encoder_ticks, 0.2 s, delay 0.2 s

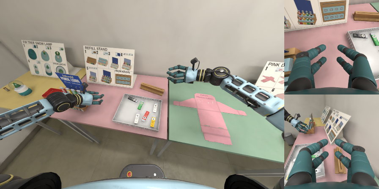R joints 59 64 -63 96 -39 37 -162, 575 -157 249, 43 86 -26, 90 -43 5, 16, tips 19 -16 131, 19 16 131, -19 16 132, -19 -16 131. L joints 22 83 -42 120 60 -29 112, 514 284 108, 67 -33 -67, -41 -91 4, 27, tips 19 22 131, 19 -22 131, -19 -22 131, -19 22 131. Torso joints 737. Base. Head 1 49. Camera 130 1 583, 65 1 -76, 1 -100 0
2720,2777,1332,3144,1608,2471,204,16,19,-16,131,19,16,131,-19,16,132,-19,-16,131,2299,2990,1572,3412,2727,1713,3318,27,19,22,131,19,-22,131,-19,-22,131,-19,22,131,737,0,0,2048,2054,2609

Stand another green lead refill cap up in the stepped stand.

2717,2777,1333,3144,1611,2471,200,16,19,-17,131,19,17,131,-19,16,132,-19,-16,131,2473,2601,1522,3295,2588,1259,3370,27,19,22,131,19,-21,131,-19,-22,131,-19,21,131,738,0,0,2048,2054,2609
